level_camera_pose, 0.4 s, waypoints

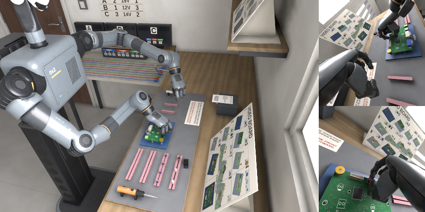R -28 809 822, 8 100 -4, 83 -9 -55, 0, tips 17 36 107, 25 56 109, 6 45 64, -13 42 57. L 51 740 1024, 0 100 0, -32 0 95, 16, tips 17 -23 108, 26 -69 109, 6 -44 75, -13 -40 66. Base. Camera 1653, -4 61 79, 100 6 0
R493702456508600496583491445000t500500500i500500500m500500500r500500500 L513685506500600500468500595016t500500500i500500500m500500500r500500500 B500500500

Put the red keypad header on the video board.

R493704455t501507497i499494497r500499501 Lt500499500m500500499
